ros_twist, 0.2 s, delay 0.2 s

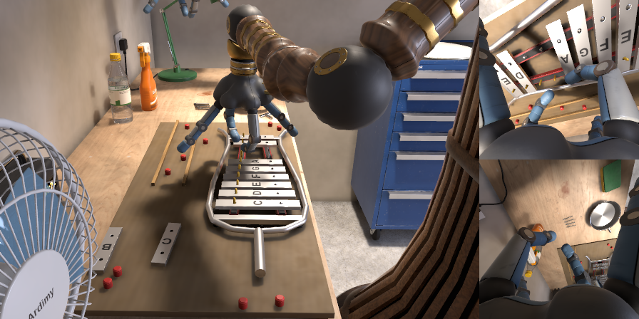R 728 -570 310, 0 0 -100, -54 84 0, 23, tips 0 -21 179, 146 0 158, 0 21 179, -144 0 159. L 545 -6 74, 4 -1 -100, -41 91 -2, 36, tips 0 28 163, 146 0 158, 0 -28 163, -144 0 159. Base. Camera 534 932 499, 1 -90 -44, -100 -1 0

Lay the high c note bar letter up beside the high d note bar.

right_twist: {linear: {x: 0.000, y: 0.000, z: 0.000}, angular: {x: 0.00, y: 0.00, z: 0.00}}
right_gripper: {position: 0.023}
right_thumb: {thumb_x: 0.000, thumb_y: 0.000, thumb_z: 0.000}
right_index: {index_x: 0.000, index_y: 0.000, index_z: 0.000}
right_middle: {middle_x: 0.000, middle_y: 0.000, middle_z: 0.000}
right_ring: {ring_x: 0.000, ring_y: 0.000, ring_z: 0.000}
left_twist: {linear: {x: 0.081, y: 0.197, z: 0.003}, angular: {x: 0.02, y: 0.00, z: 0.65}}
left_gripper: {position: 0.036}
left_thumb: {thumb_x: 0.000, thumb_y: 0.000, thumb_z: 0.000}
left_index: {index_x: 0.000, index_y: 0.000, index_z: 0.000}
left_middle: {middle_x: 0.000, middle_y: 0.000, middle_z: 0.000}
left_ring: {ring_x: 0.000, ring_y: 0.000, ring_z: 0.000}
cmd_vel: {linear: {x: 0.000, y: 0.000}, angular: {z: 0.00}}
